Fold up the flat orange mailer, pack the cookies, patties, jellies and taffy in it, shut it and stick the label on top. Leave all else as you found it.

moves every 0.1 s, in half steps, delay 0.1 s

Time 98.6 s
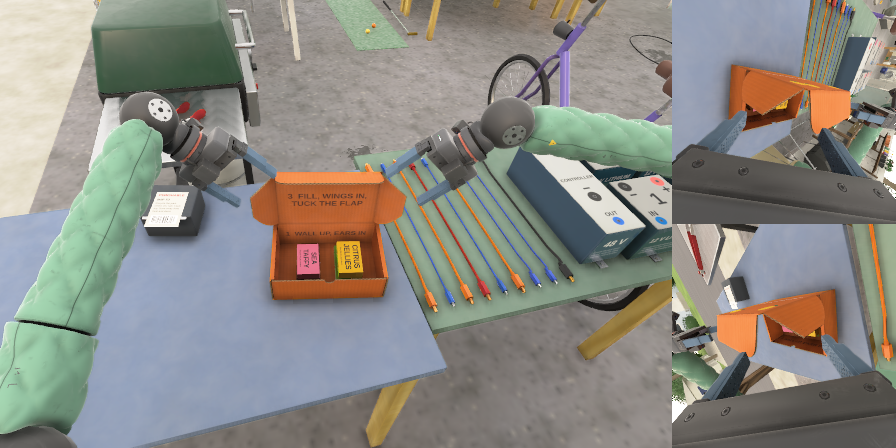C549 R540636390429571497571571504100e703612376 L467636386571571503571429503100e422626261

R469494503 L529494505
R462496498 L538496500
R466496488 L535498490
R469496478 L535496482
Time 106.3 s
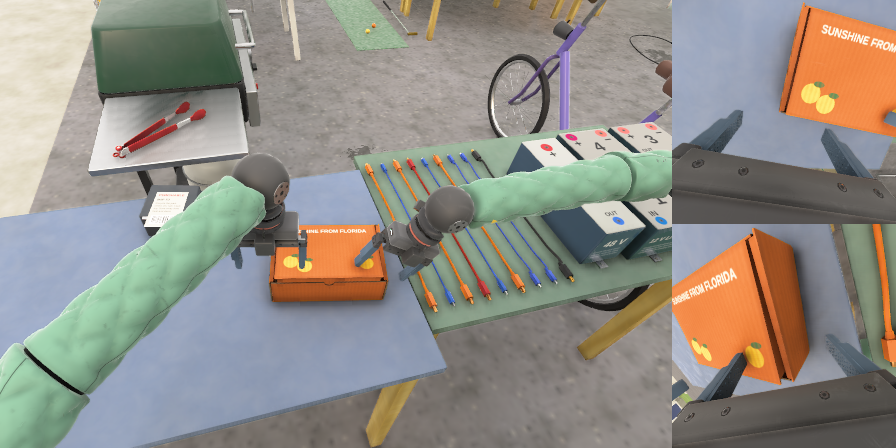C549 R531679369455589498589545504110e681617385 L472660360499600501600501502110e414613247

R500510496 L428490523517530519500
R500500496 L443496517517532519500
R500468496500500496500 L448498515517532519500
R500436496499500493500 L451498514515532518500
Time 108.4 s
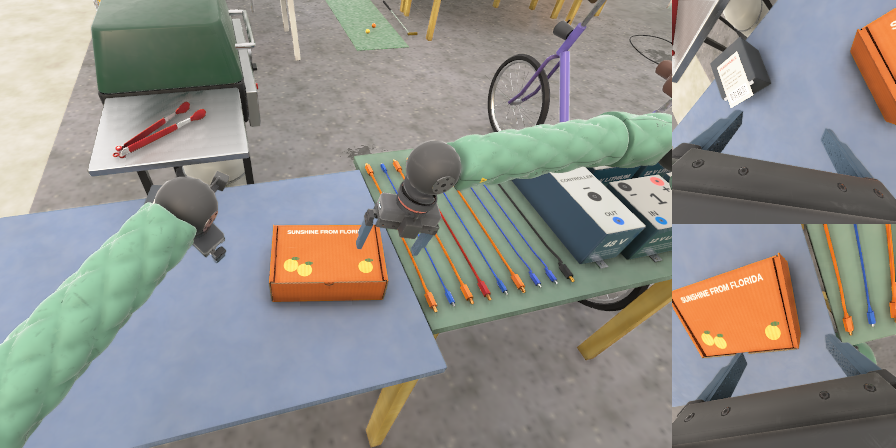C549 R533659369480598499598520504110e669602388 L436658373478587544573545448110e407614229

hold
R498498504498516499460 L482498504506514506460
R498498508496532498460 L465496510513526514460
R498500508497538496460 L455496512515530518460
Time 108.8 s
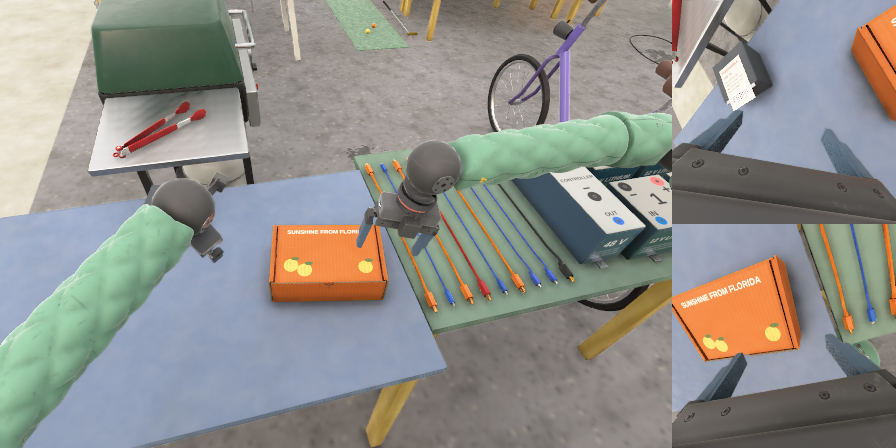C549 R533659370480598500598520497110e668602388 L434658373478585547568548445102e407614228

R499500506497540496460 L457494513517532519460
R499500506497540496460 L457494515517532519460e494516478
R498498508497540496466 L458496514515532518460e494516481
R498498508497538496500 L458494514516530516477e495512484
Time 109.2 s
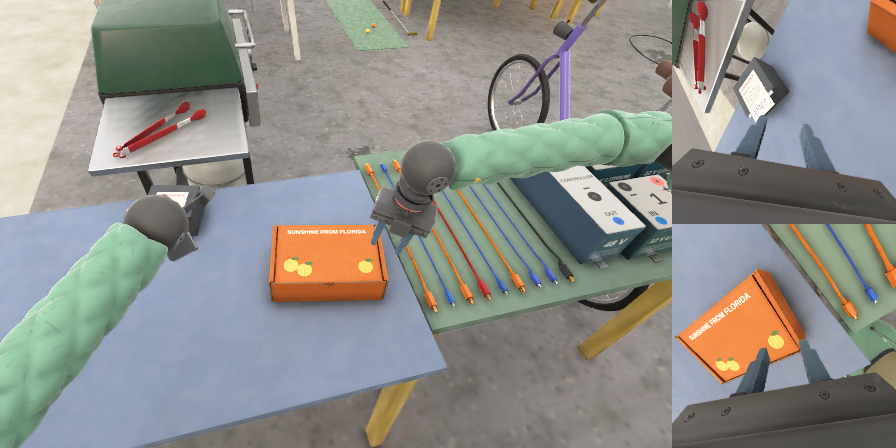C549 R532659371483599503593517469032e667601388 L425657377480576561547562438036e405617221

R500500509497538496500 L458496514516530516500e496516482
R500498509497540496500 L460492515518532517500
R500500509497540496500e482494504 L461496513517532519500
R501500507497540496500e482494504 L463498514520530518500
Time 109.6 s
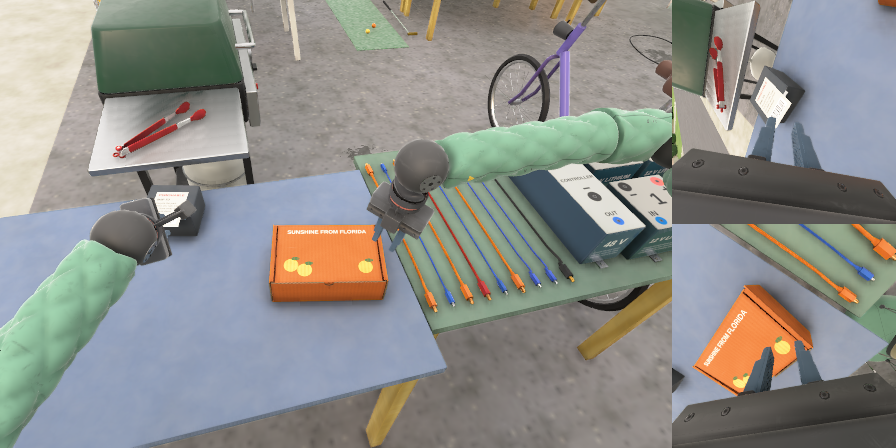C549 R532660374487599505581513443030e664600389 L416657380487567573525574437024e404619215

R501500507496538498500 L465504515521528516500
R500500509496538498500 L471520516526522514500
R500500509496540495500 L479534518532516513500
R500500509496540495500 L490546518535508508500
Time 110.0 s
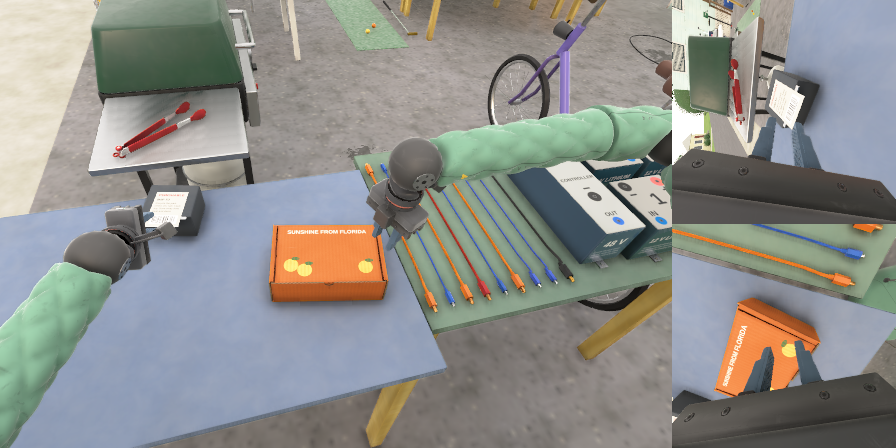C549 R531660376491599506562510423030e662598389 L409660384494552585505585448024e403623211

R501500507497538496500 L498550517535504503500
R501500507497538496500e480496503 L502536508524500502500
R501498507497536496500 L504514502512500500500
R503498504498524499500
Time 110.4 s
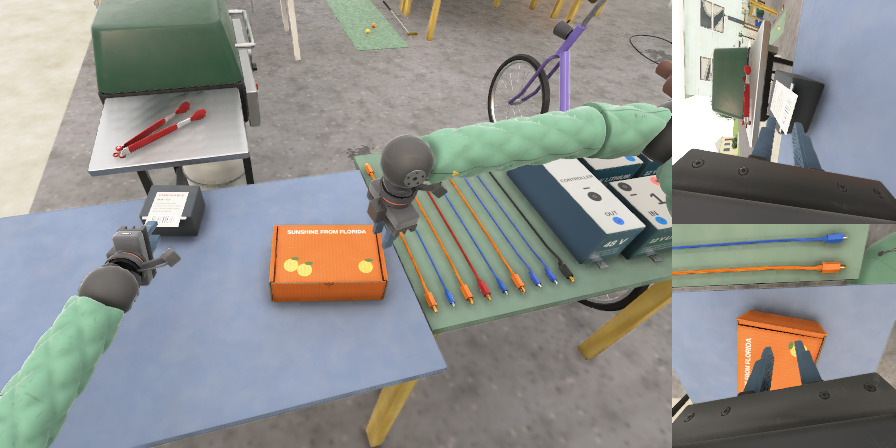C549 R531661377496600505539506408030e659597389 L408669387496535594501594465024e404638209

hold
R503498499
hold
hold
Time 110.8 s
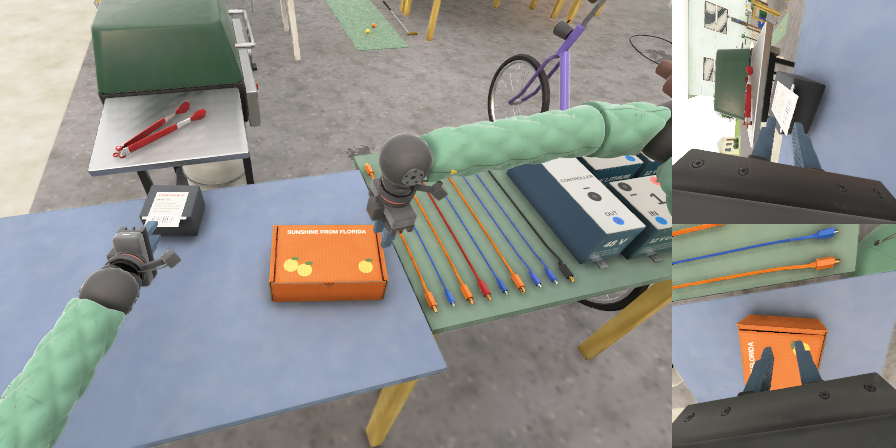C549 R531661378496600505532506405030e659597389 L408669387496534594502594466024e404640208

hold
R501498503499516497500 L500514512499502502500
R502498505497532496500 L500528525
R501500507497538496500 L501528535500504500500
R501500507496536498500 L501516535
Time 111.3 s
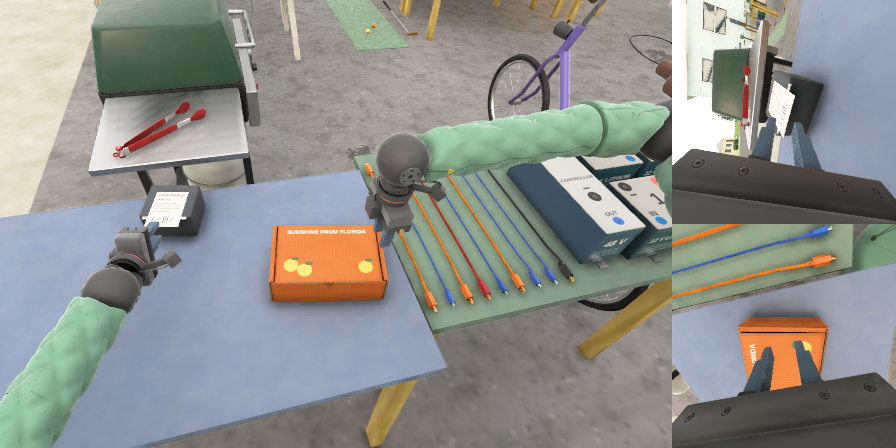C549 R531661378498600504522505403030e657597389 L408672389497534594501594466024e405640211

R503498504498524499500 L501502532
L503500527
R503496499500502500500 L502498517
L505500507
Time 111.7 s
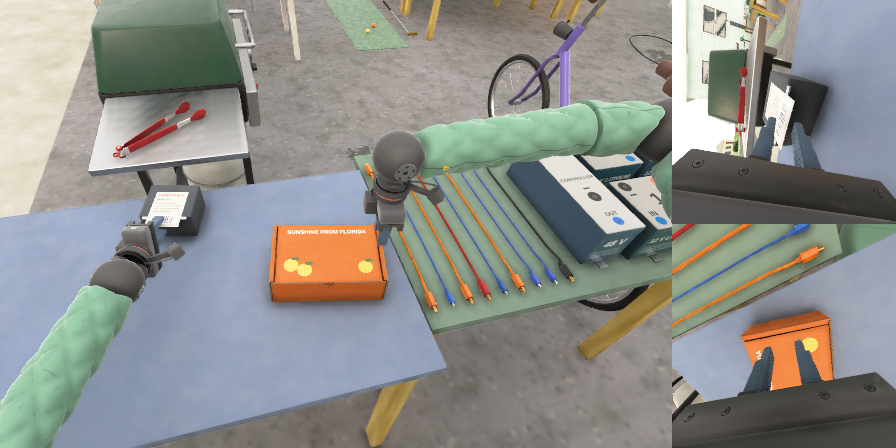C549 R531662380500600503505503400030e657597390 L407675396498534594501594466024e406639218

hold
R501498498 L503498499
hold
hold
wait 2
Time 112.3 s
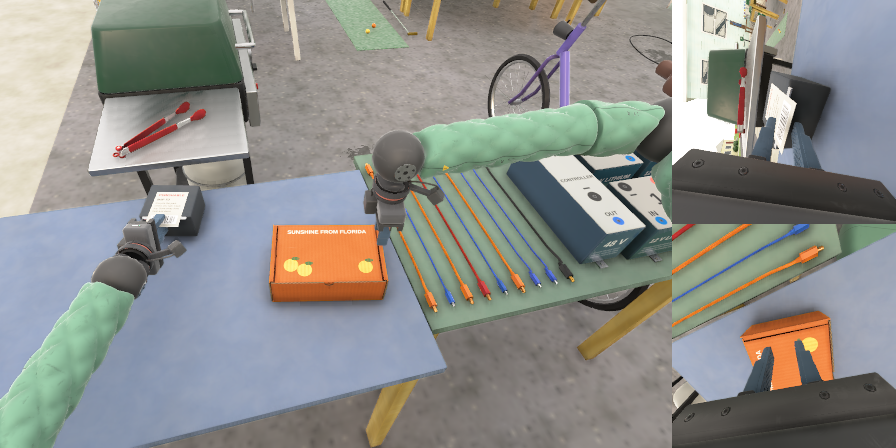C549 R531662380500600503504503400030e656597390 L407675397498534594501594466024e406639219

hold
hold
L505496498
hold
hold
L504498497
L504498497500500500476
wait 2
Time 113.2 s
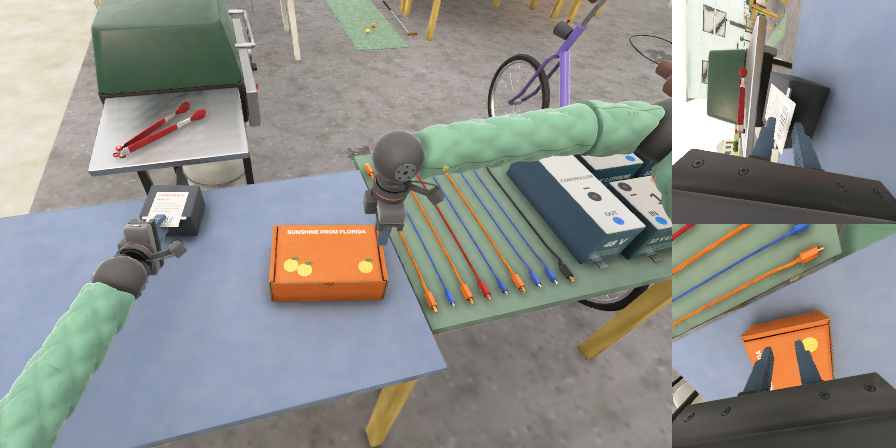C549 R530662379500600503504503400030e656597390 L407675397498534594501594466024e406639219

hold
hold
hold
L504508497
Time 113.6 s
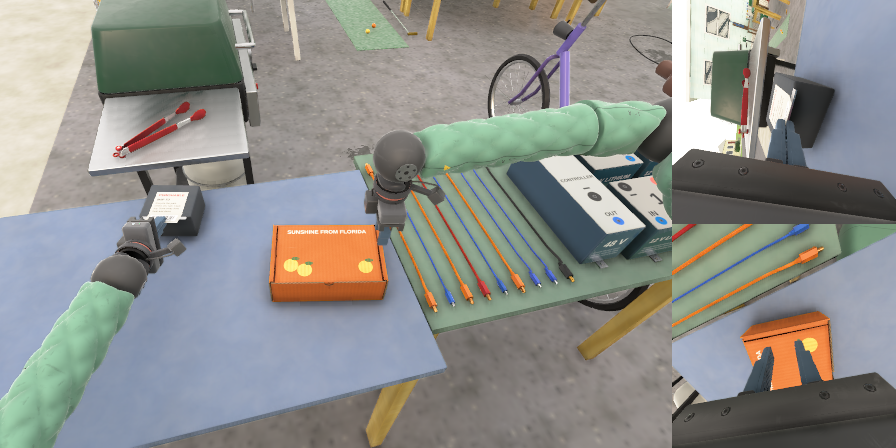C549 R531661379500600503504503400030e656597390 L407673398498532595501595468000e406640219

L504504497
L503490495
L504468493
L503442486
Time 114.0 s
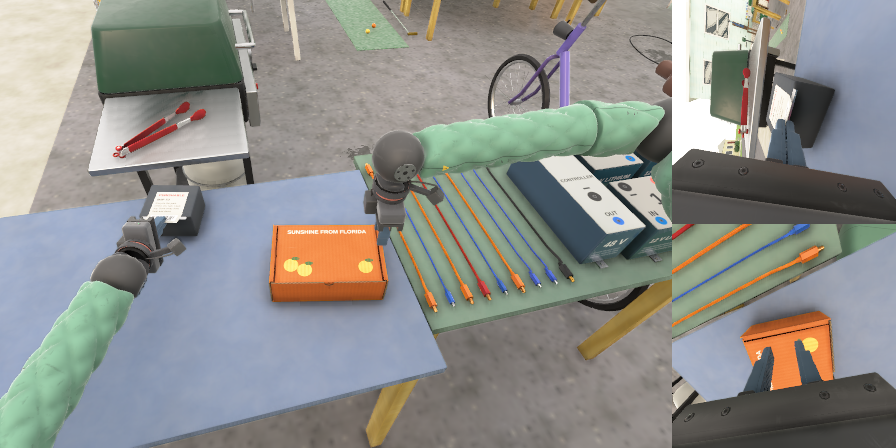C549 R530662380500600503504503400030e656597390 L407673398498533594501594467000e406639219

L504426475
L514422471497504501500
L526424469497510501500
L543442476500518500500e496442495
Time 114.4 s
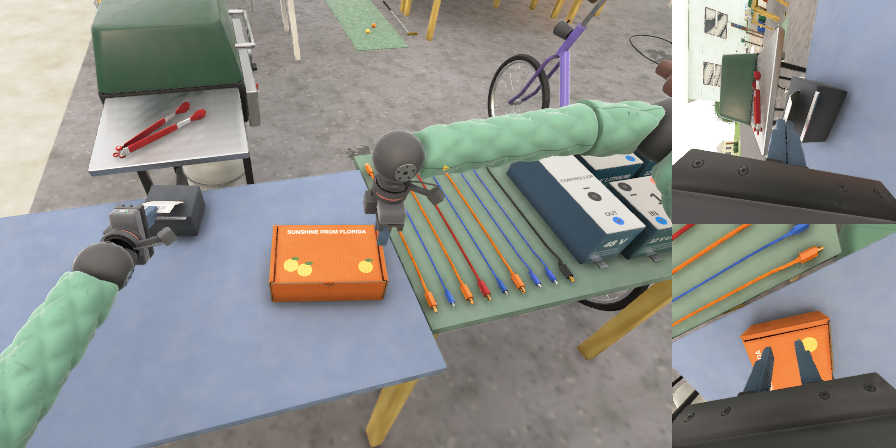C549 R530661379500600503504503400030e656597390 L408658393499534594500594466000e404630215

L554470484500524500500e500478504
L561492492500528500500e503522511
L572500494500534500500e507568520
L579498493500536500500
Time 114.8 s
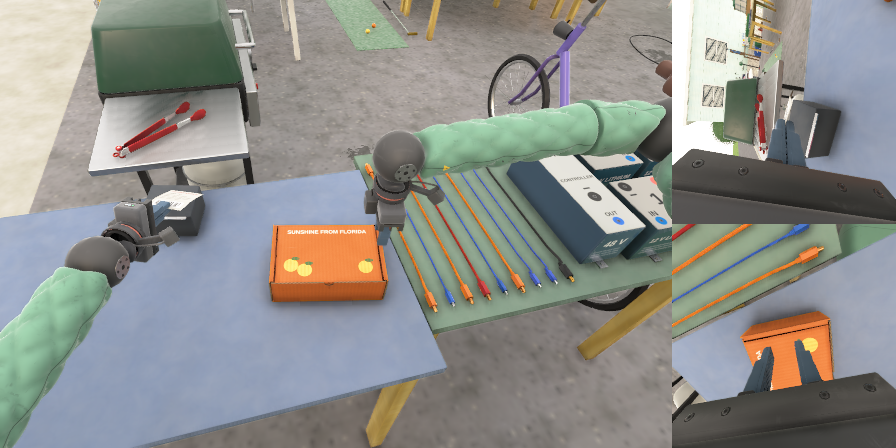C549 R531662379500600503504503400030e656597390 L419654390516535592494594466000e403624212

L581494489501538498500
L582496488501540498500
L581498490502540501500
L583498490502540501500e519558545
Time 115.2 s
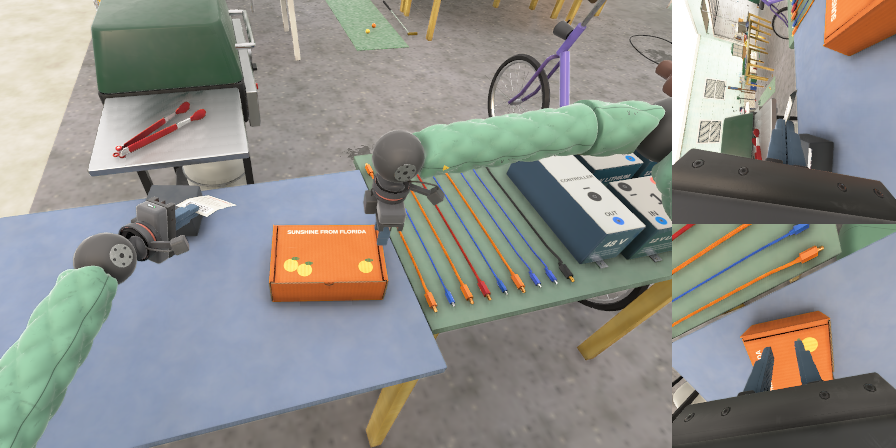C549 R530661379500600503504503400030e656597390 L435653388540535585486594469000e405638214

L578496490500538500500e519546545
L577496488500538500500e520540547
L579498489500540500500e521536553
L577500488500540500500e522532555
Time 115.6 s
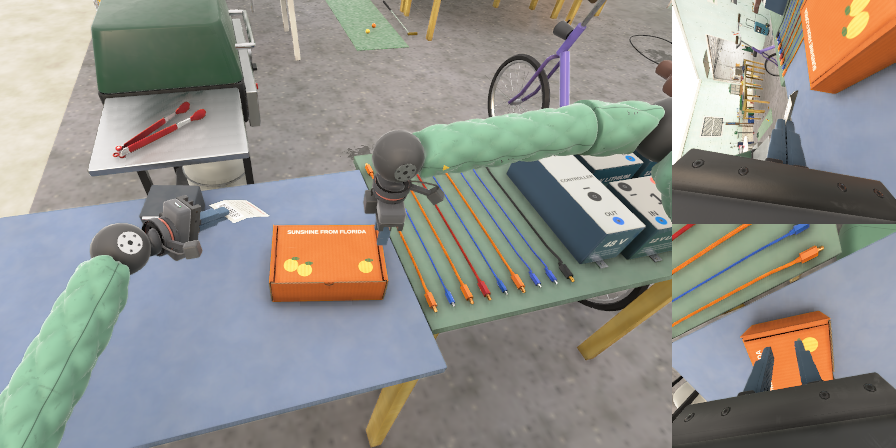C549 R530662380500600503504503400030e656597390 L451654386562534571477594474000e408647220

L579498489500540500500e525530559
L577496488500538500500e525524559
L577498485500538500500e525520559
L575498484500538500500
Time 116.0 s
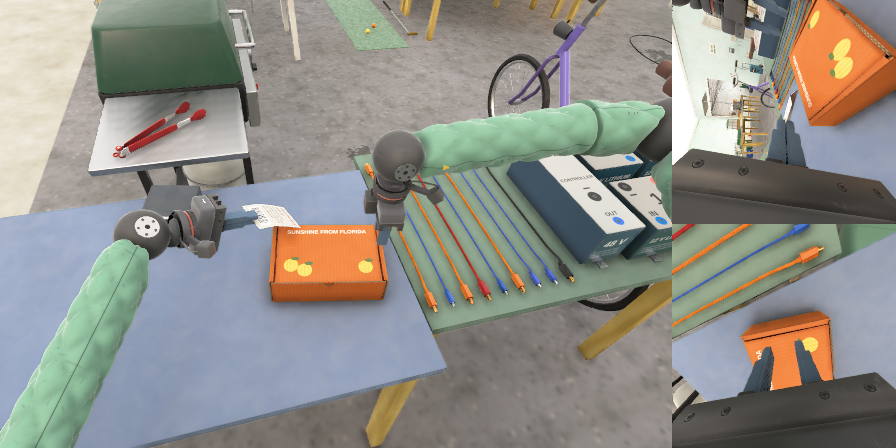C549 R531662380500600503504503400030e656597390 L467654384579534551471594481000e411651229

L574498486500538500500e536536568
L574498486500538500500e543544571
L572500485500538500500e545538572
L570500484500538500500e549540572
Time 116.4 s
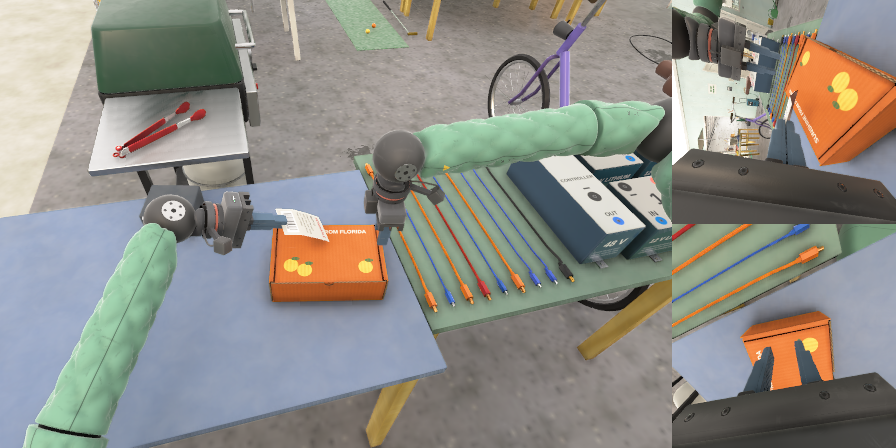C549 R531662380500600503504503400030e656597390 L482654381590534528467594490000e417657240

L565510485500536500500e548538567
L558522486500532500500e549542561
L535518490500520500500e539538542
L517508493500510500500e530532528
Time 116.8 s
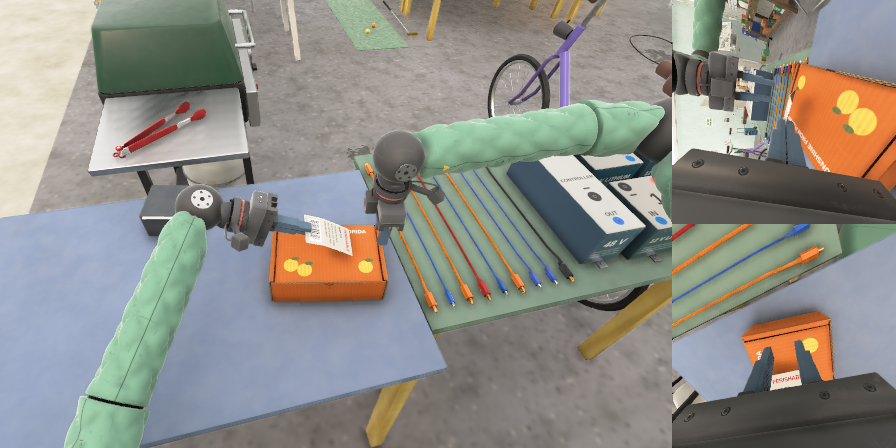C549 R531662380500600503504503400030e656597390 L494657379594534506466594498000e425664251

L502500496e518518517
L502498496
hold
hold
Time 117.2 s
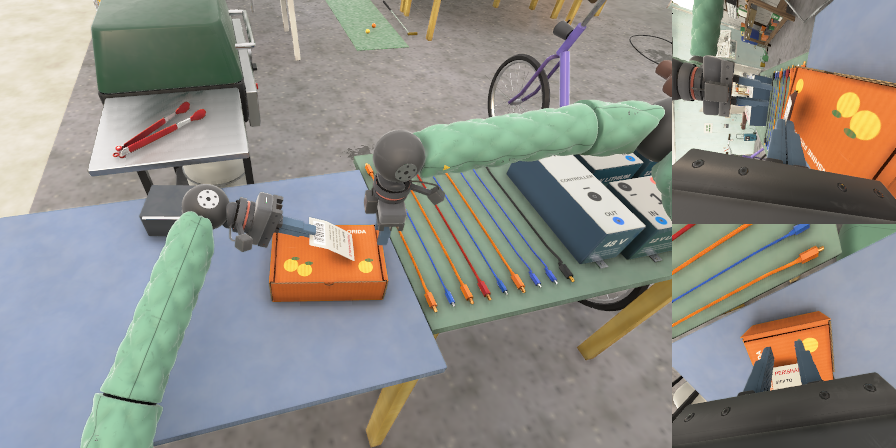C549 R531662380500600503504503400030e656597390 L496658378594534504466594499000e428668254

hold
hold
L497496496
L496496498
L496496498
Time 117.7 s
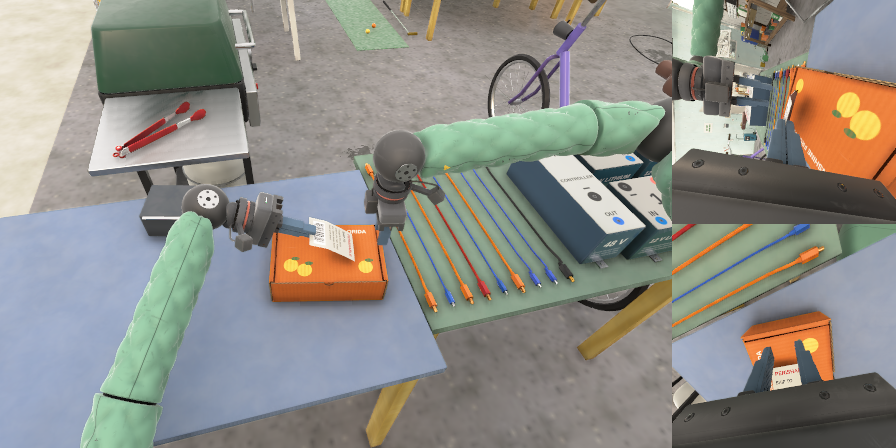C549 R531662380500600503504503400030e656597390 L495658378594534504466594498000e428668254

hold
hold
hold
R477504496 L497516496
R455510496e442502507 L496536495
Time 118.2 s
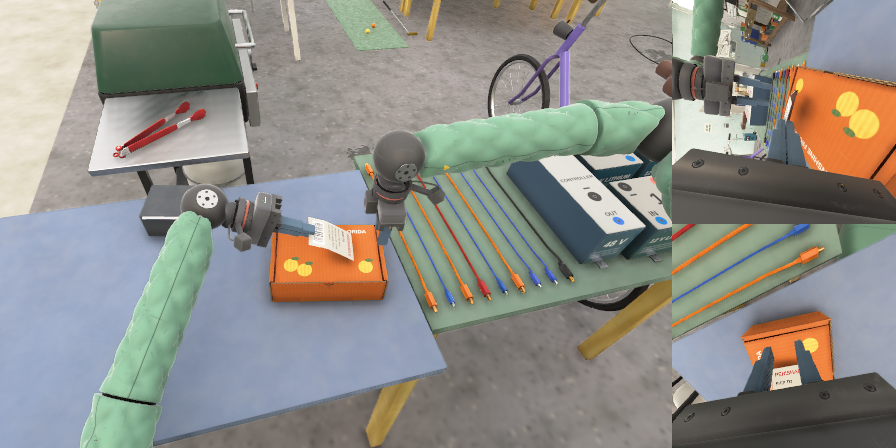C549 R531662380500600503504503400030e656597390 L495658378594534504466594499000e428668254

R441516495 L490544497
R441516495 L488542498
R452522496 L489536496e508514502
R460528494 L493534496e508512502
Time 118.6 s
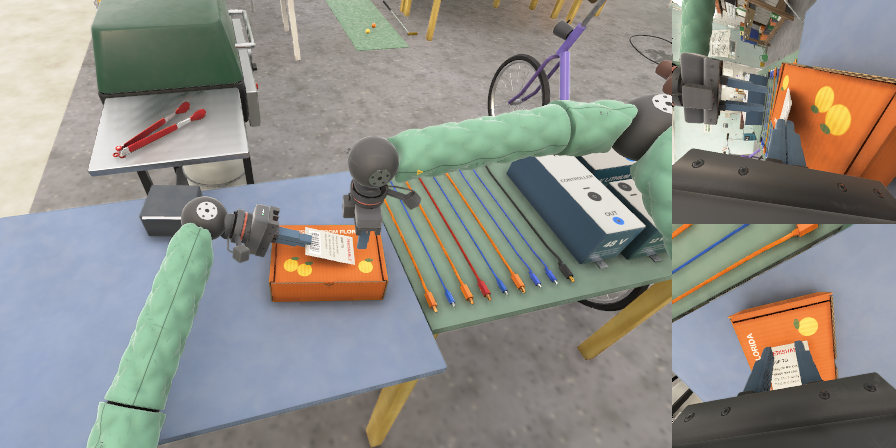C549 R519666379500600503504503400030e646597391 L493667378594534504466594499000e429672252

R477536496 L495520497
R490540497 L499508497
R500536500
R501522498 L501498498
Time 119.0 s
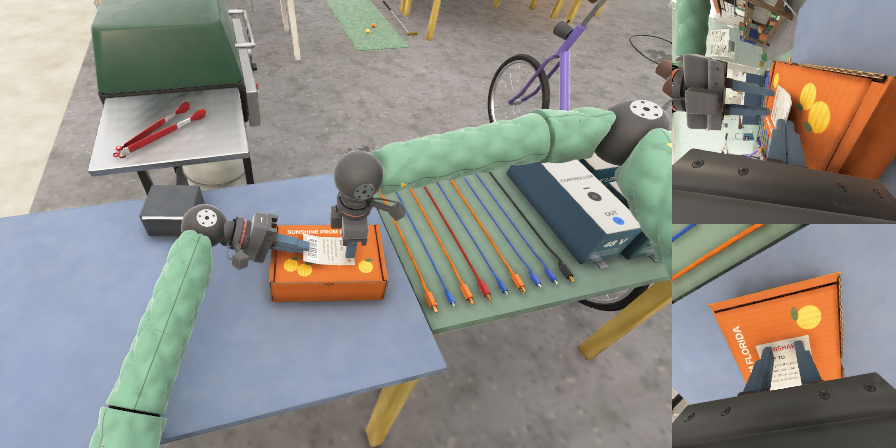C549 R515674379500600503504503400030e639600391 L492672378594534504466594499000e430673251

hold
hold
R499506497
hold
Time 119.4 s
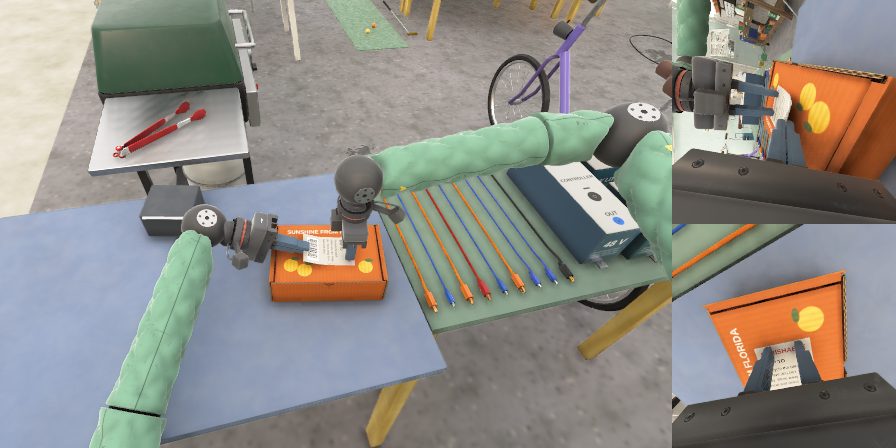C549 R515675379500600503504503400030e639602392 L492672378594534504466594499000e430673251

L499498497500500500513
L499496497
L501494498
L501490498
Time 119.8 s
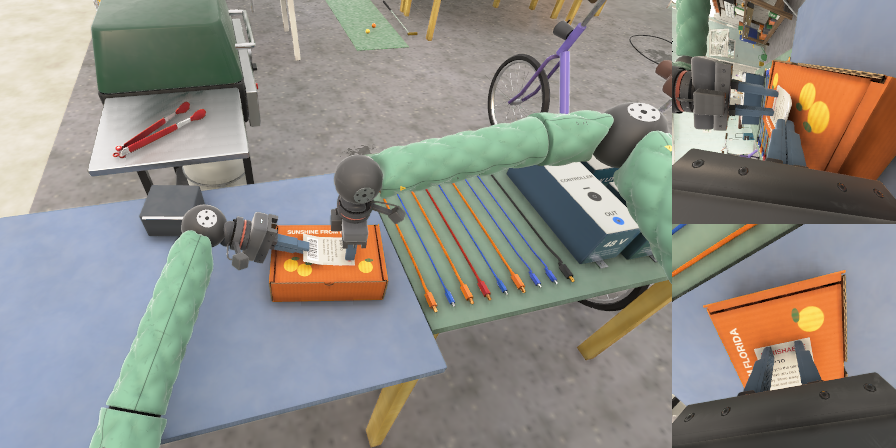C549 R515675379500600503504503400030e639602392 L492672378594534504466594499010e430674251

L499492497
L499492497
L496492498
L480490498
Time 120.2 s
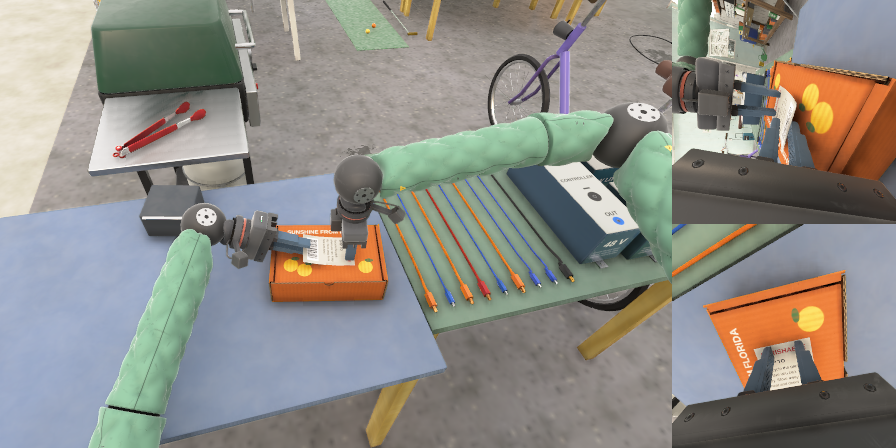C549 R515675379500600503504503400030e639602392 L492670378594534504466594499013e429673251

L459488496
L439490494e495486504
L430494494e494484503
L423498495e494484506
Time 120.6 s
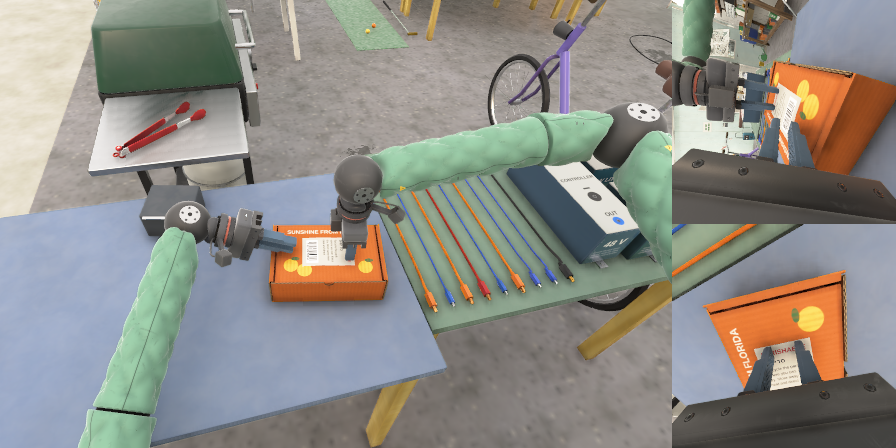C549 R515675379500600503504503400030e639602392 L483669378594534504466594499013e428671251

L423504495e498488508
L440526497500500500500e505500507
L468548496e513516509
L496550498e515520510
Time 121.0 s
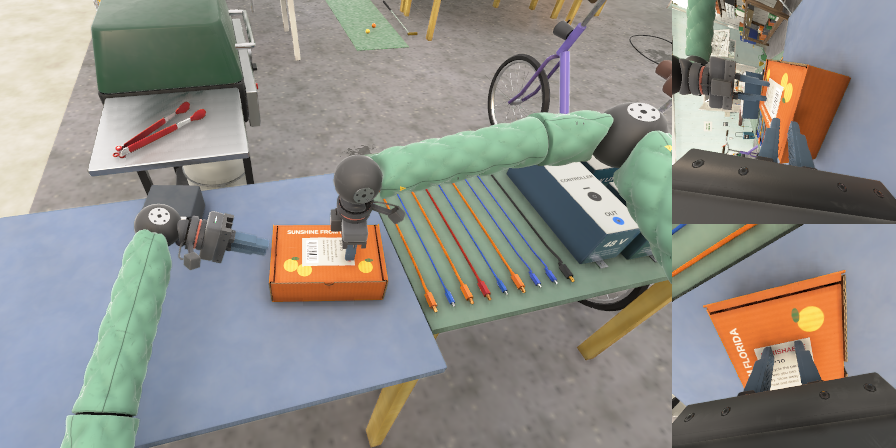C549 R515675379500600503504503400030e639602392 L469673377594534504466594499013e426669249

R499504497 L513528498
R486504497 L514512499
R472504496 L507504499
R462504495
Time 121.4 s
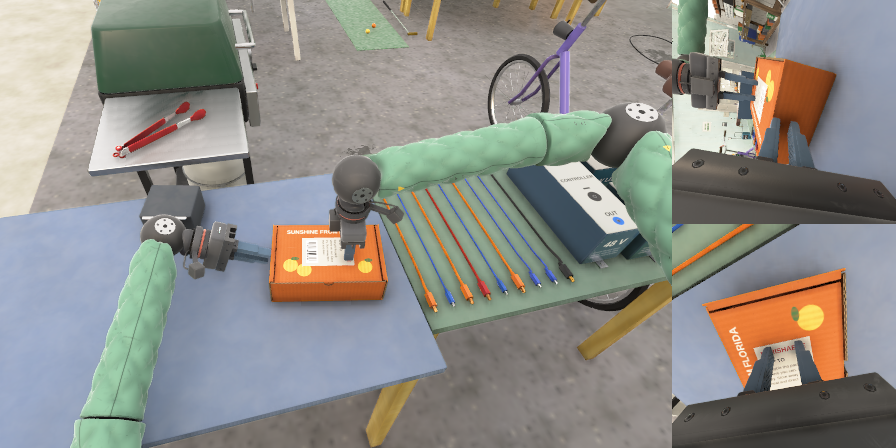C549 R513675379500600503504503400030e638602392 L470679377594534504466594499013e427672249

R459504496
R459504496 L504500497
R459504496
R462504495
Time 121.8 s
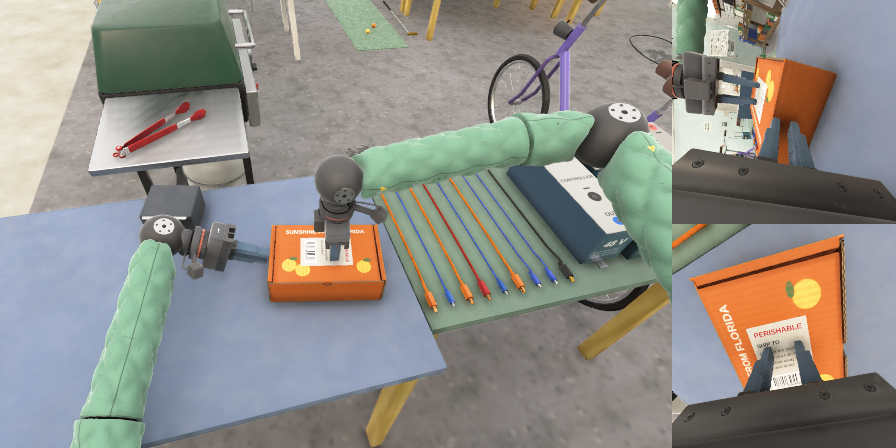C549 R505675379500600503504503400030e631602392 L470679377594534504466594499013e427672249

R462504495e452506496
R461504497
R461504497
R463504496
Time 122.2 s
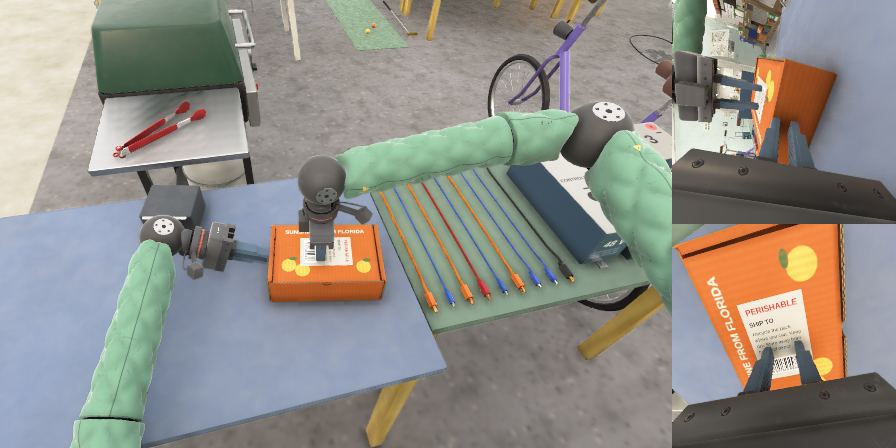C549 R498675378500600503504503400030e623601391 L470679377594534504466594499013e427672249

R465504497
R476504498
hold
hold
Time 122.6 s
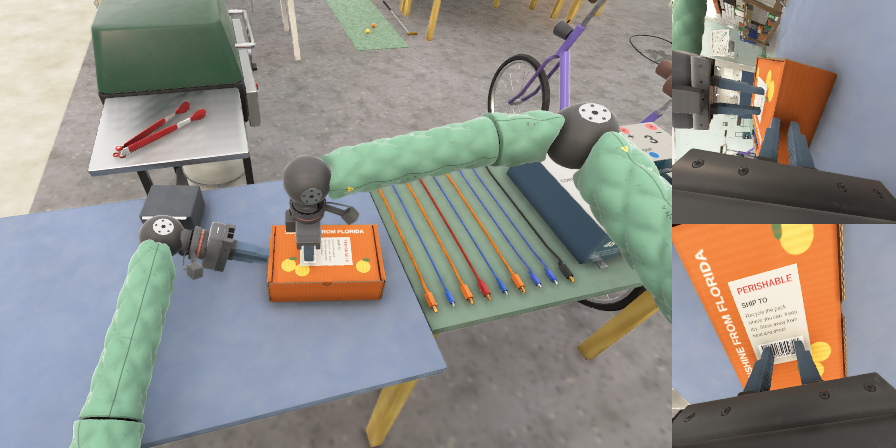C549 R492675378501600503504503400030e617602390 L470679377594534504466594499013e427672249

hold
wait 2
R503462499500500500520 L480486498499500502537
R512424500 L456470497
R544416503 L450454495
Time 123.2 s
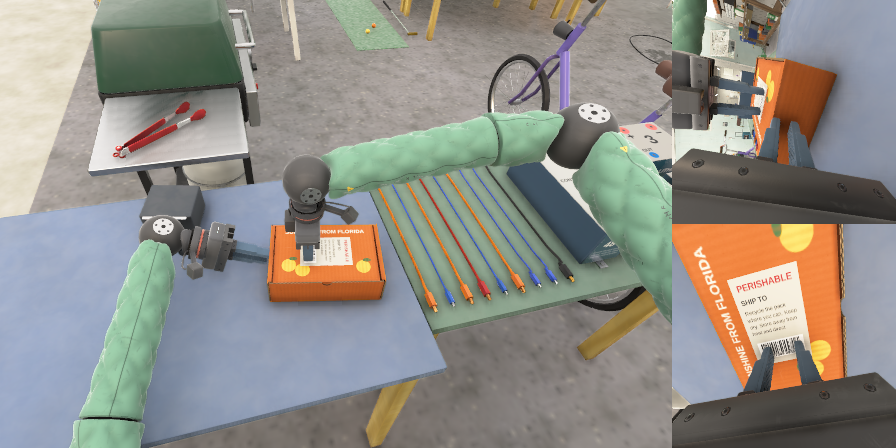C549 R492674378500600503504503400030e617601390 L469679377594534504466594498013e427672249

R580442507e572480505 L466448495
R604466514e592494507 L477444496
R606478515e591500504 L476448498
R607484513e595506502 L473450499
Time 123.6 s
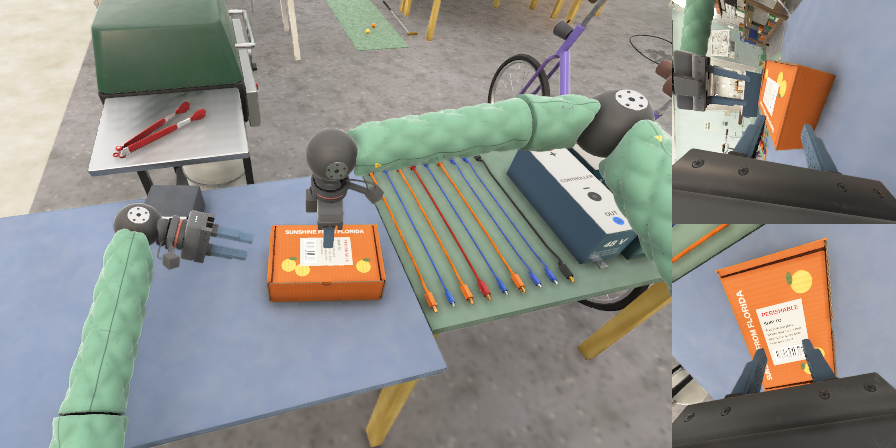C549 R505661380500600503504503400050e631595390 L460669376594534504466594498050e425667249

R607484513e595504497 L476454498
R605484512 L486470497
R607482513 L492484498
R602482513
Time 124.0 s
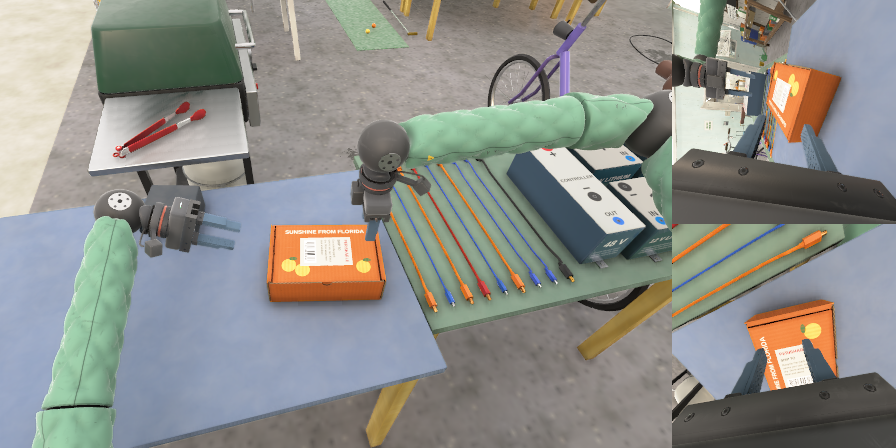C549 R527658383500600503504503400050e653594390 L455661376594534504466594498050e424662250

R594484511 L501496498
R559490505
R527494501
hold
